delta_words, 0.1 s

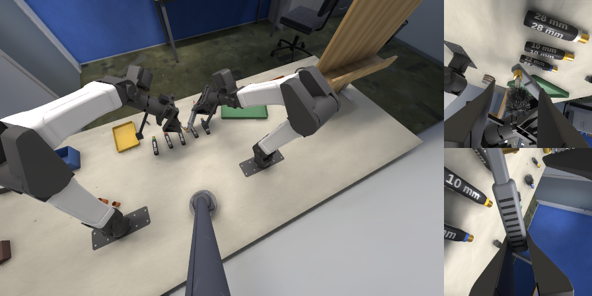R -119 525 464, -77 53 34, -58 -82 -4, 21. L -181 506 369, 69 71 14, -36 16 92, 59. Camera 626, 0 88 47, 100 0 0

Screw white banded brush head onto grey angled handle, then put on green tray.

R close 5 L right 2 up 2 near 1 tipnear 13 ccw 18 tipright 2
